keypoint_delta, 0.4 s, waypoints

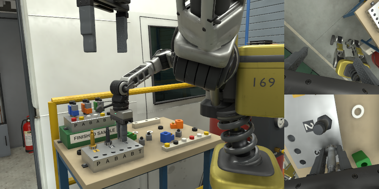R -91 331 883, 1 100 0, -56 0 83, 27. L -66 -21 442, 0 100 0, 37 0 93, 110. Base. Camera 391, 0 17 99, 100 2 0

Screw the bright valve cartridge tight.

R500499501463500496537500500 L500500500
